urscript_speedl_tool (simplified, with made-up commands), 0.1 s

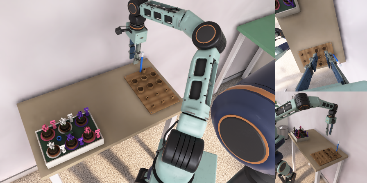R 39 791 872, -1 100 -1, -49 0 87, 31. Base. Camera 1018, 6 77 64, 100 -7 0

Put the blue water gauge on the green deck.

speedl(in_tool([-0.167, 0.136, 0.021, 0.00, 0.00, 0.00]), a=5)
rq_move(198)
set_base([0.000, 0.000, 0.00])
